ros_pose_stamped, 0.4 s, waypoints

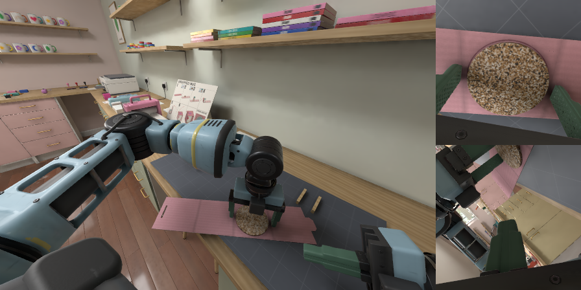R 402 -41 962, -8 93 -36, -33 -37 -87, 0. L 472 82 877, 0 0 -100, 28 -96 0, 105. Base. Camera 214 45 1264, 74 43 -52, 50 -87 0
right_pose: {position: {x: 0.4018, y: -0.0406, z: 0.9615}, orientation: {x: -0.817, y: 0.117, z: 0.127, w: 0.550}}
right_gripper: {position: 0.0000}
left_pose: {position: {x: 0.4723, y: 0.0820, z: 0.8775}, orientation: {x: -0.990, y: -0.144, z: -0.002, w: 0.000}}
left_gripper: {position: 0.1051}
base: {forward: 0.0000, left: 0.0000, turn_left: 0.000}

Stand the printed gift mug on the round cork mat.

right_pose: {position: {x: 0.4019, y: -0.0407, z: 0.9619}, orientation: {x: -0.817, y: 0.117, z: 0.127, w: 0.550}}
left_pose: {position: {x: 0.4744, y: 0.0853, z: 0.8981}, orientation: {x: -0.989, y: -0.150, z: -0.002, w: 0.000}}
left_gripper: {position: 0.1100}
